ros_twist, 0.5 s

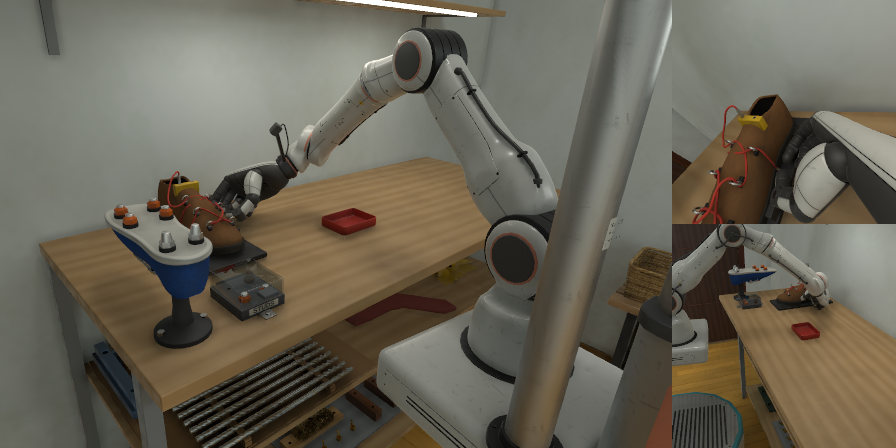R 713 226 38, -33 71 -62, 94 30 -16, 4, tips 24 48 155, 25 86 157, 9 62 105, -14 57 94, -30 55 85. Base. Camera -253 597 445, 75 -55 -37, -58 -82 4

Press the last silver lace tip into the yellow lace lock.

twist: {linear: {x: -0.005, y: 0.013, z: -0.010}, angular: {x: 0.00, y: 0.00, z: 0.00}}
gripper: {position: 0.004}
thumb: {thumb_x: 0.000, thumb_y: 0.000, thumb_z: 0.000}
index: {index_x: 0.000, index_y: 0.000, index_z: 0.000}
middle: {middle_x: 0.000, middle_y: 0.000, middle_z: 0.000}
ring: {ring_x: 0.000, ring_y: 0.000, ring_z: 0.000}
little: {little_x: 0.000, little_y: 0.000, little_z: 0.000}
cmd_vel: {linear: {x: 0.000, y: 0.000}, angular: {z: 0.000}}
